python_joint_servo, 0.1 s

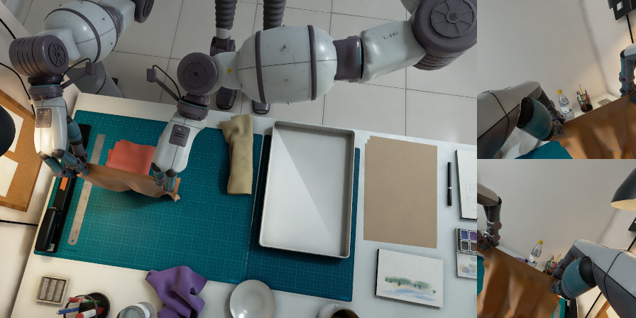R joints 32 15 9 109 30 -69 -2, 756 -307 247, 37 21 -91, 92 3 38, 0, tips 21 48 154, 31 63 155, 6 60 154. L joints 95 25 -99 105 15 -68 102, 760 -106 263, 37 -21 -91, -93 0 -38, 0, tips 23 -47 154, 31 -63 155, 6 -59 154. Torso joints 528. Base. Camera 924 78 1038, -29 -3 -96, -14 99 1
right.servo_j([0.561, 0.261, 0.162, 1.910, 0.528, -1.206, -0.035])
right.gripper.move(0.000)
right.move_thumb(0.021, 0.048, 0.154)
right.move_index(0.031, 0.063, 0.155)
right.move_middle(0.006, 0.060, 0.154)
left.servo_j([1.659, 0.443, -1.724, 1.833, 0.267, -1.187, 1.783])
left.gripper.move(0.000)
left.move_thumb(0.023, -0.047, 0.154)
left.move_index(0.031, -0.063, 0.155)
left.move_middle(0.006, -0.059, 0.154)
torso.move(0.528)
base.move(0.000, 0.000, 0.000)

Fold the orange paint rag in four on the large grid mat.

right.servo_j([0.582, 0.261, 0.152, 1.868, 0.524, -1.194, -0.042])
right.move_thumb(0.023, 0.066, 0.148)
right.move_index(0.029, 0.051, 0.151)
right.move_middle(0.006, 0.056, 0.152)
left.servo_j([1.651, 0.433, -1.720, 1.790, 0.271, -1.155, 1.771])
left.move_thumb(0.023, -0.063, 0.149)
left.move_index(0.029, -0.053, 0.152)
left.move_middle(0.006, -0.057, 0.153)
